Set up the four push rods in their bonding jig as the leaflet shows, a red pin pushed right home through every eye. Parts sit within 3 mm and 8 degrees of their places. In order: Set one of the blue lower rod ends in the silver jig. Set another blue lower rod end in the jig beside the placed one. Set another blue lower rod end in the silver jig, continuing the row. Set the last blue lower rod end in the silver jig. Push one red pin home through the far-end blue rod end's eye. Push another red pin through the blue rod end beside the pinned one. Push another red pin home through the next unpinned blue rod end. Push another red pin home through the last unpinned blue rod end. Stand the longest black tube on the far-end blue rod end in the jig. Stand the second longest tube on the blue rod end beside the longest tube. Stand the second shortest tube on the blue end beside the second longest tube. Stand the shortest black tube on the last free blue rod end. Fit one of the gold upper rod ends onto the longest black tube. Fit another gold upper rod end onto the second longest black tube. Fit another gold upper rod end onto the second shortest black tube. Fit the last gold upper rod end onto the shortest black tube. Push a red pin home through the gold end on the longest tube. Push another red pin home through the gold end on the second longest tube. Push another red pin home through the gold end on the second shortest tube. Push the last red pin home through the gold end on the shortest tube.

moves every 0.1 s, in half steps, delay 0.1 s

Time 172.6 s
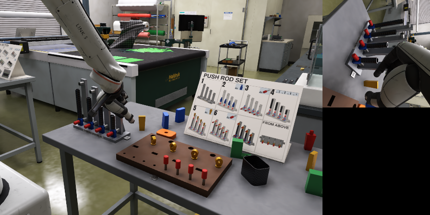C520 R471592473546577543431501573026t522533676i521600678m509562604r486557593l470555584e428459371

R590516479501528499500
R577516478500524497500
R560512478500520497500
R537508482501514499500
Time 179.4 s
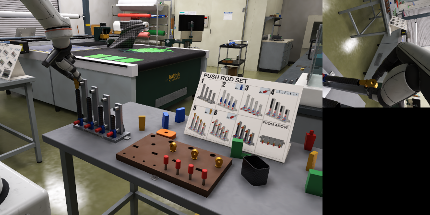C520 R408563514535577553416501554009t521544677i522584678m510564589r485561579l469560572e410458376

R501510499
R503512497
R501518496
R501524496
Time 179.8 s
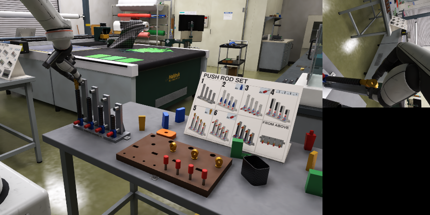C520 R408565514535578553416501554009t521544677i522584678m510564589r485561579l469560572e410459377

R503518497
R503510497
Rt503513496i502488496
hold
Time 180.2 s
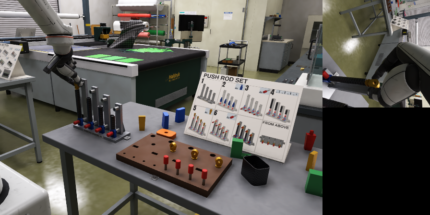C520 R408569514535578552416501554008t520545676i522584678m510564589r485561579l469560572e411459379

hold
hold
Rt502508498i501491497
Rt502505499i500495498
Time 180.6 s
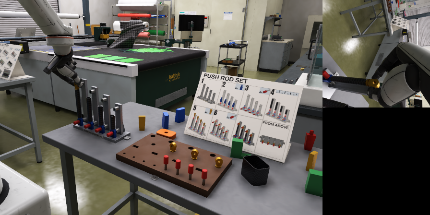C520 R409569514535578552416501554008t521545676i522584678m510564589r485561579l469560572e411460379

R500494497m500500501r500500501l500499501
Rm500499502
Rr500500501
hold
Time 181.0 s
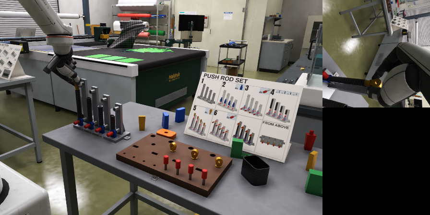C520 R408569514535578552416501554005t523547676i522583677m510563590r486561580l468559573e411459379

hold
R503496497499498504500
R506494497499496510500
Rt500504499i501495499l501500501
R506500497t500503499i501496499r500500501
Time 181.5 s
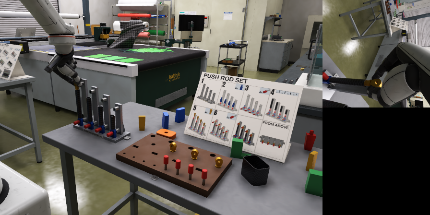C520 R408569514531579552415498553005t523547676i522583677m510563591r486561580l468559573e411460379

R501504499
R501506499i500496499
R500508497
R501508496
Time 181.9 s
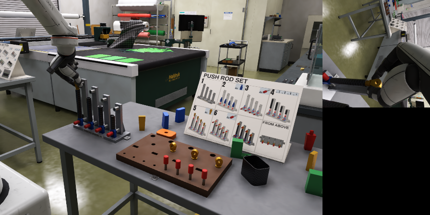C520 R409570514530580552415498553005t523546676i523583677m510563591r486560581l469559574e412460380

R501508496
R501508496
hold
hold
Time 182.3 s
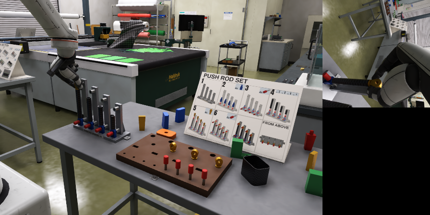C520 R409572514530580552415498553005t523546676i522583678m510563591r486560582l469559574e412460381

R501498499
hold
hold
Rt499503499
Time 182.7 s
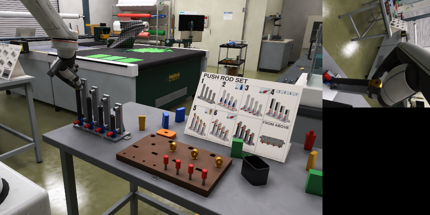C520 R409572514530580552415498553005t522546676i522583678m510563591r486560582l469559574e412460381

Rt500501500i500499500
Rt500499500i500501500
Ri500501500
Rt501498500i500502500
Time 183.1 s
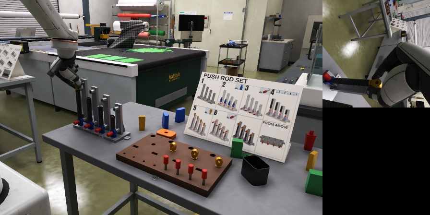C520 R409572514530580552415498553007t522546676i522584678m510563591r486560582l469559574e412461381

Rt500497500i499502500
Rt500495500i499505500r500500501
Rt499490500i499512500m500497505r500498506l501498505
Ri499512500m500497507r500499505l500499505
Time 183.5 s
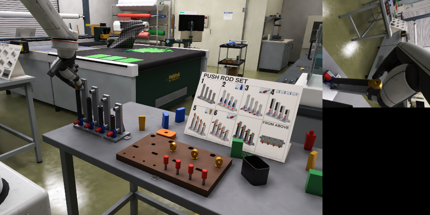C520 R409572514530580552415498553013t522541676i522588678m510563591r486560582l469559574e412461381

Rm499500510r500501505l500500505
Rt500498501m499501507r500501504l500500504
Ri500501500m499502505r500500503
Rm500500503r500499502
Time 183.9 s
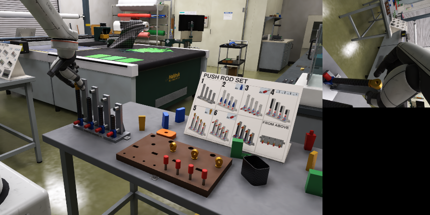C520 R409572514530580552415498553025t521534676i521599678m509561602r486560589l469557581e412461381

Rm500500503r500499502l501500502
hold
Rr500499502l501499501
Rm500501501l501499501
R500496494r500499501
R491482483r500499501l500499501
R483466466r500499501
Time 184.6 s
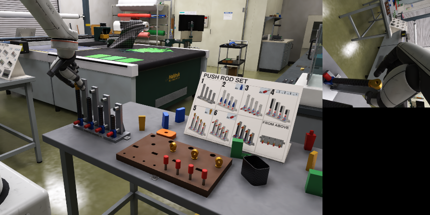C520 R409572514530580552415498553026t521534677i521599678m509562605r486558593l470556584e412460381

R485456449
R498460436
R532482433500502500500
R567506434499504499500
